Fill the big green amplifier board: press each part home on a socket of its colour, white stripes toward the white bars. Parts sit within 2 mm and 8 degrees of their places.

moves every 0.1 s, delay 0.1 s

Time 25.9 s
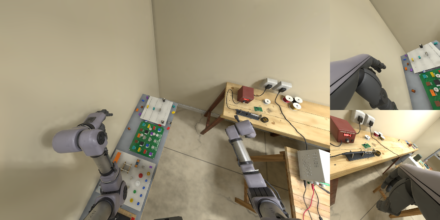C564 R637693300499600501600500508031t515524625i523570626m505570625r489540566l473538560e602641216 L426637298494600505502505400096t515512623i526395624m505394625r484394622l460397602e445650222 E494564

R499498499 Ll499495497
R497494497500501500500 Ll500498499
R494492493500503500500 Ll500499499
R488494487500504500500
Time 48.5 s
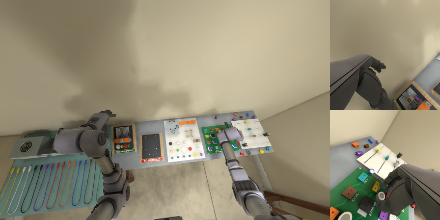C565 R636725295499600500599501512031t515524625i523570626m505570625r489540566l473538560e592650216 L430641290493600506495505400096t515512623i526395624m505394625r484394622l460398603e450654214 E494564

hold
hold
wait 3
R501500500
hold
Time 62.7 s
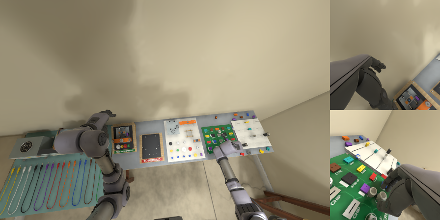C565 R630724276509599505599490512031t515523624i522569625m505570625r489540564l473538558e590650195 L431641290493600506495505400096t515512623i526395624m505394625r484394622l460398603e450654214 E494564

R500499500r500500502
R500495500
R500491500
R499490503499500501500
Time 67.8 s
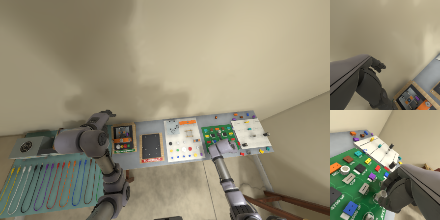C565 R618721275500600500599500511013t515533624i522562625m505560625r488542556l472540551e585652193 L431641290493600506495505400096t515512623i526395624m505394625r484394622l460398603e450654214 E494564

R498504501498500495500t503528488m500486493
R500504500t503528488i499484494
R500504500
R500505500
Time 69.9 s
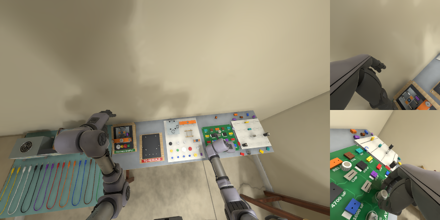C565 R617725275506600497599494511024t513527624i522567625m505566625r488543557l472540552e581653196 L431641290493600506495505400096t515512623i526395624m505394625r484394622l460398603e450654214 E494564

R500495500m500501500r500497507l501498506
R501491501r500499505l500499504
R501491501r500500503l500500503
R501492501t501499500
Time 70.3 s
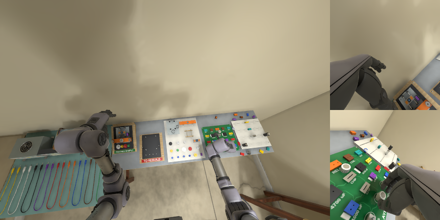C565 R618723275507600497599494511024t514527624i522567625m505566625r489540564l473538558e581653195 L431641290493600506495505400096t515512623i526395624m505394625r484394622l460398603e450654214 E494564

R500496500r500500501
hold
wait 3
Rt500502500i500497500m500497500
Rt500505500i499494500m500494500
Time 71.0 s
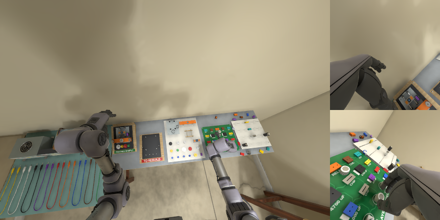C565 R618721275506600497599494511025t515527624i522566625m505566625r489540566l473538559e582653195 L430641290493600506495505400096t515512623i526395624m505394625r484394622l460398603e450654214 E494564

Rt500509500i500496500m500496500
Rt500508500i500495500m500496500
Rt500502500i500495500m500496500
Rt500502500m500496500
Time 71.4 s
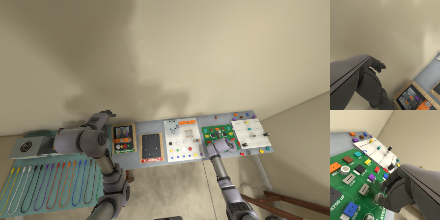C565 R618721275506600497599494511012t515534624i522561625m505561625r489540566l473538559e582653195 L431641290493600506495505400096t515512623i526395624m505394625r484394622l460398603e450654214 E494564

Rt500504499i500498499m500498499
Rt503522491i499490495m500490495r500500498l500500498
Rt500500501i500500501m500499501r500500501l500500501
Rt500503499i500499500m500499500r500501500l500499500
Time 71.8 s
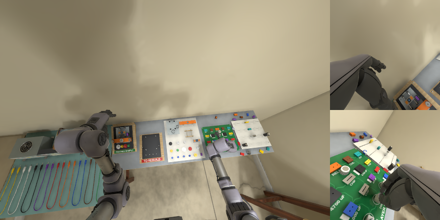C565 R618721275506600497599494511000t516542622i521554623m505555623r489540565l473538559e582653195 L431641290493600506495505400096t515512623i526395624m505394625r484394622l460398603e450654214 E494564

Rt500496501i500500501m500502501r500500497l500500497
Rt500499500i500499500r500500501l500500501
Rt500495503i500502501m500502502l500500501
Rr500500502l500500502
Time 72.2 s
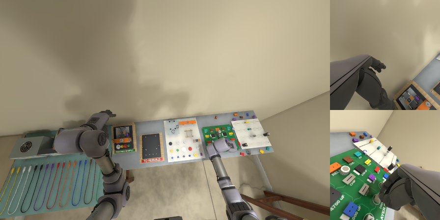C565 R618721275506600497599494511000t515541622i521555625m505555624r489540564l473538557e582653195 L431641290493600506495505400096t515512623i526395624m505394625r484394622l460398603e450654214 E494564

Rt500497501
hold
hold
R500501500
R500504499
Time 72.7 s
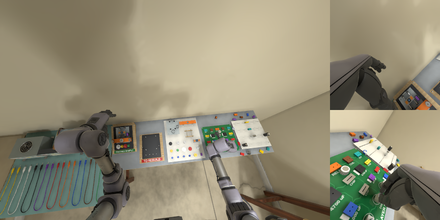C565 R618721275506600497599494511005t515537624i521557625m505557626r489540566l473538559e582653195 L431641290493600506495505400096t515512623i526395624m505394625r484394622l460398603e450654214 E494564

R499506499
R498508498m500501500
R497511497
R496513496
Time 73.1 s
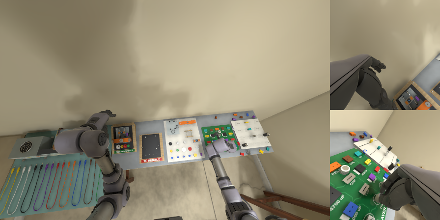C565 R618722275507600497599493511005t515537624i521557625m505556624r489540566l473538559e581653195 L431641290493600506495506400096t515512623i526395624m505394625r484394622l460398603e450654214 E494564

R496516496
R497515496t501504499i500497499m500499500
R498510497t502513496i499493497m500495498r500500497l500500498
R499504498t503522491i499488495m500490496
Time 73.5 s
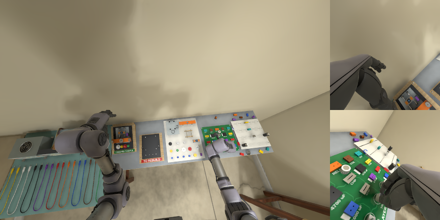C565 R617723275507600497599494511003t514539623i521556625m505556623r489540565l473538559e581653195 L431642290493600506495505400096t515512623i526395624m505394625r484394622l460398603e450654213 E494564

R500499499t505529486i499484493m500487494r500500497l500500497
R502496500t504525487m500492496r500500497
R503496500t503519491i499486494m500498499l500500498
Rt499490504i500503501m500508505r500500504l500500503
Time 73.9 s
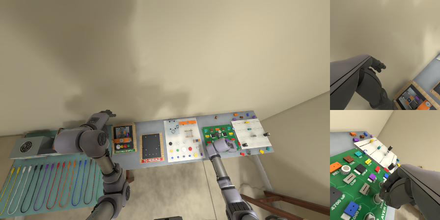C565 R618721275506600497599494511000t515547620i521554624m505549621r489540561l473538556e582653195 L431641290493600506495505400096t515512623i526395624m505394625r484394622l460398603e450654214 E494564

hold
hold
Rt500493501i500504500m500505500
Rt500492500i501507500m500507500
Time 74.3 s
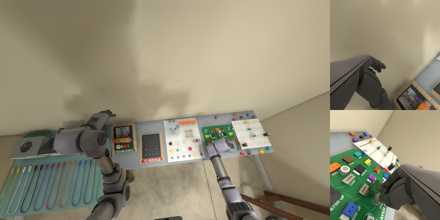C565 R618721275506600497599494511004t515538624i521557625m505557625r489540566l473538559e582653195 L431641290493600506495505400096t515512623i526395624m505394625r484394622l460398603e450654214 E494564

Rt500490500i501509500m500509500
hold
hold
hold
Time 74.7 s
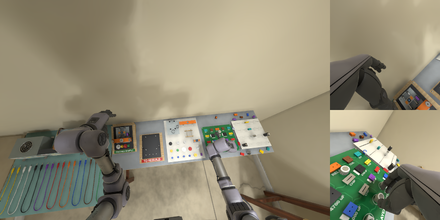C565 R618721275506600497599494511023t515528624i522566625m505566625r489540566l473538559e582653195 L431641290493600506495505400096t515512623i526395624m505394625r484394622l460398603e450654214 E494564

hold
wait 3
R500502500
R500505500
R500507500
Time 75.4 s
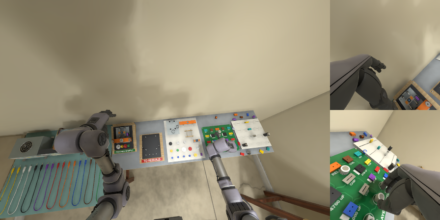C565 R618722275506600497599494511024t515527624i522566625m505566625r489540566l473538559e582653195 L431641290493600506495505400096t515512623i526395624m505394625r484394622l460398603e450654214 E494564

R500508500
R500506500
hold
hold
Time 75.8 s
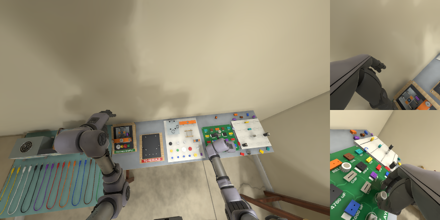C565 R618725275506600497599494511024t515527624i522566625m505566625r489540566l473538559e581653196 L431641290493600506495505400096t515512623i526395624m505394625r484394622l460398603e450654214 E494564

R500500500
hold
Rt500503500i500497500m500497500
Rt500505500i500495500m500495500
Rm500495500
Rt500499500i500495500m500495500
Ri500495500m500495500
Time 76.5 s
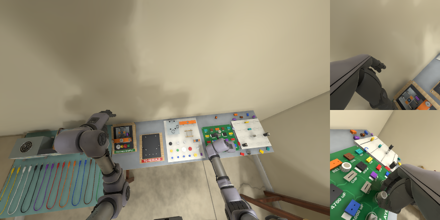C565 R618725275506600497599494511017t514530624i522562625m505562625r489540566l473538559e581653196 L430641290493600506495505400096t515512623i526395624m505394625r484394622l460398603e450654214 E494564

Rt501502500i500499500m500499500
Rt502515496i500496498m500496497r500500499l500500499
Rt503526491i499491496m500491495r500500497l500500497
Rt503531487i499486494m500486493
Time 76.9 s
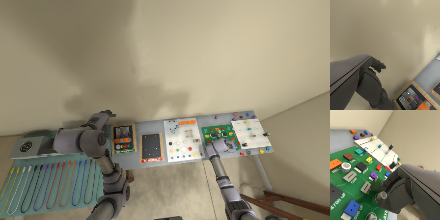C565 R617725275506600497599494511014t515531624i522561625m505560625r489540565l473538559e581653196 L430641290493600506495505400096t515512623i526395624m505394625r484394622l460398603e450654214 E494564

Rt503529488i499485494r500500497l500500498
R501499500t502525490i499487495m500487494r500500497l500500498
R501498500t502520493i499490497m500490496l500500498
R501497500r500500497l500500498
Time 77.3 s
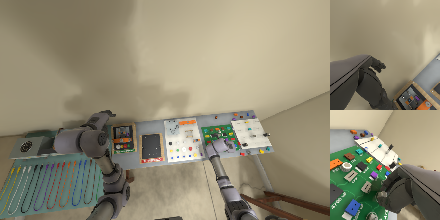C565 R617725275506600497599494511013t515532624i522560625m505560625r489540561l473538555e581653196 L430641290493600506495505400096t515512623i526395624m505394625r484394622l460398603e450654214 E494564

Rt502523491i499489496m500488494l500501498
Rt502526490i499487495m500487494r500501497l500501498
Rt503529488i499485494m500485493l500501498
Rr500501498
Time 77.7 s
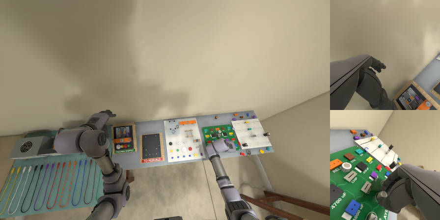C565 R617725275506600497599494511012t515533624i522560625m505560625r488541557l473539552e581653196 L430641290493600506495505400096t515512623i526395624m505394625r484394622l460398603e450654214 E494564

Rt501515495i499493497m500493496r500500499
Rt500499500i500501500m500501500r500499501l500500501
hold
Ri500501500m500501500
Rt500501500
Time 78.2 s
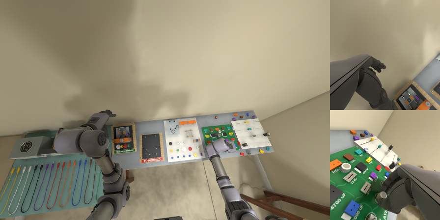C565 R618724275507600497599494511018t515529624i522562625m505562625r489540558l473539553e581653196 L430641290493600506495505400096t515512623i526395624m505394625r484394622l460398603e450654214 E494564

Rt500500499i500501500m500501500
Rt500497499i500505500m500505500r500500501
Rt500495500i501506500m500506500r500500504l500499503
Rt500495500r500500505l500499505
Rt500498501r500500505l500499505
R500497500i500501500m500501500r500500504
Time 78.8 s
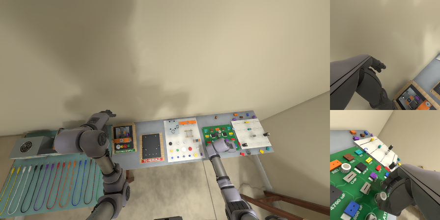C565 R618724275507600497599494511027t515525624i522567625m505567625r489540562l473538556e581653196 L431641290493600506495505400096t515512623i526395624m505394625r484394622l460398603e450654214 E494564

R500491500t500501500l500500502
R500488502500499500500
R499488506500497501500r500500501
R498490513500494501500
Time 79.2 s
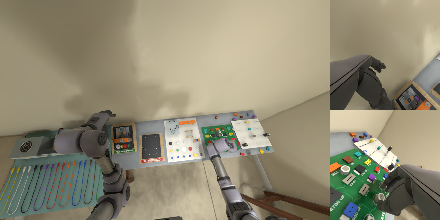C565 R618721276507600497599494511028t515525624i522568625m505568625r489540565l473538559e582653195 L431641290493600506495505400096t515512623i526395624m505394625r484394622l460398603e450654214 E494564

R498493520500492501500
R498496527500491502500
R498497534500490502500
R497498536501490502500
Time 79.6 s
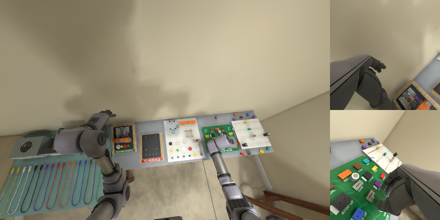C565 R617718284505600497597496522028t515525624i522568625m505568625r489540566l473538559e583653199 L430641290493600506495505400096t515512623i526395624m505394625r484394622l460398603e450654214 E494564

R496500535501490502500
R497502530500491501500
R498503524500492501500
R498506516501493501500
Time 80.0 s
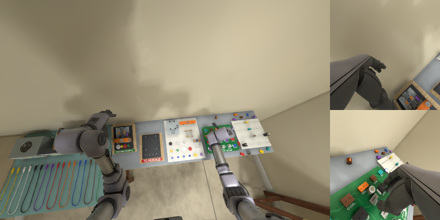C565 R615718299503600498593498537028t515525624i522568625m505568625r489540566l473538559e582653211 L431641290493600506495506400096t515512623i526395624m505394625r484394622l460398603e450654214 E494564

R499508509501495501500
R500507503
R500503501
hold
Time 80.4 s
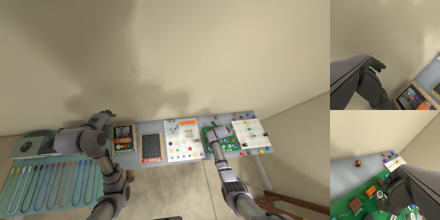C565 R615721304501600498590500544028t515525624i522568625m505568625r489540566l473538559e581653214 L431641290493600506495505400096t515512623i526395624m505394625r484394622l460398603e450654214 E494564

hold
R504500502500499501500
R507501505501499502500
R506506504
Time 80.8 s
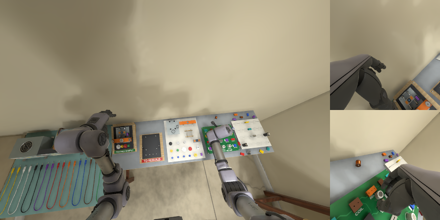C565 R615721304501600499590500544028t515525624i522568625m505568625r489540566l473538559e582653215 L430641290493600506495505400096t515512623i526395624m505394625r484394622l460398603e450654214 E494564

R501512501
R499514500
R500511500
R501506499
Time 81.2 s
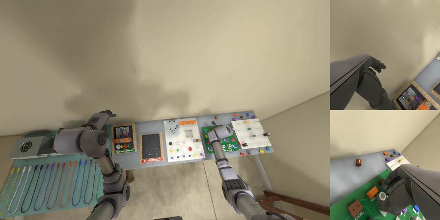C565 R617725305499600499590501544028t515525624i522568625m505568625r489540566l473538559e582653217 L430641290493600506495505400096t515512623i526395624m505394625r484394622l460398603e450654214 E494564

R501502498
hold
hold
hold
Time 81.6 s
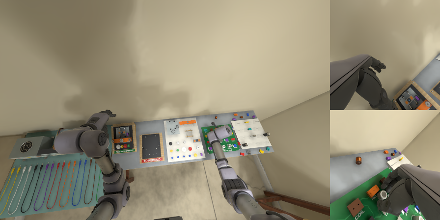C565 R617727305499600500590501544028t515525624i522568625m505568625r489540566l473538559e582653217 L431641290493600506495505400096t515512623i526395624m505394625r484394622l460398603e450654214 E494564

Rt500503500i500497500m500496500
Rt500504500i500496500m500495500
Rt500504500i500496500m500495500
Rt500504500i500496500m500494500
Rt500504500i500496500m500494500
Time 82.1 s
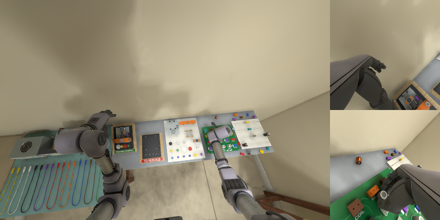C565 R617727305499600500590501544020t515529624i522564625m505563626r489540566l473538559e582653217 L431641290493600506495505400096t515512623i526395624m505394625r484394622l460398603e450654214 E494564

Ri500496500m500494500
Rt501500500i500499500m500499499
Rt501507498i500498499m500497498r500500499l500500499
Rt501514496i500495498m500494497r500500497l500500497
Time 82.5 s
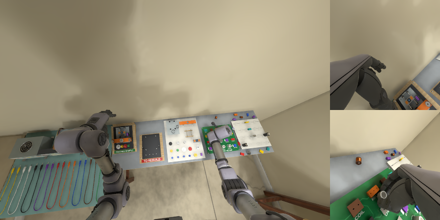C565 R617727305499600500590501544016t515530624i522562625m505560625r489540566l473538559e582653217 L430641290493600506495505400096t515512623i526395624m505394625r484394622l460398603e450654214 E494564

Rt501518494i499493497m500492496
R500496500i499492498r500500497l500500498
R500490500t501513496i499493498m500492497r500500497l500500498
R500485499500501500500t501510498i500494499m500494498l500500498
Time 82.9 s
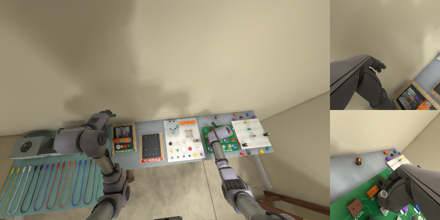C565 R617725305499600500590501544013t515532624i522562625m505559625r489540562l473538556e582653217 L430641290493600506495505400096t515512623i526395624m505394625r484394622l460398603e450654214 E494564

R499482496500502500500t500510497r500500497l500500498
R496483490500504500500l500501498
R494487483500506500500t501511497r500501497l500501498
R491492475500508500500t501513496i500494498m500493497l500501498
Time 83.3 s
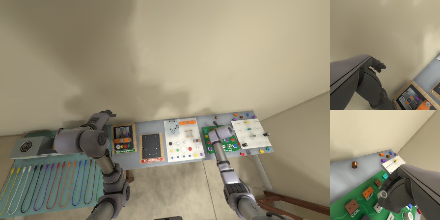C565 R616718302500600500592500540014t515532624i522561625m505559626r489540559l473538554e583653213 L431641290493600506495505400096t515512623i526395624m505394625r484394622l460398603e450654214 E494564

R488495468500509500500t501515495i499493497m500492496r500501498l500501498
R486497464500510500500t502516495i499492497m500491496r500501498
R485499461500510500500r500501499l500501499
R486501464500510500500r500501499
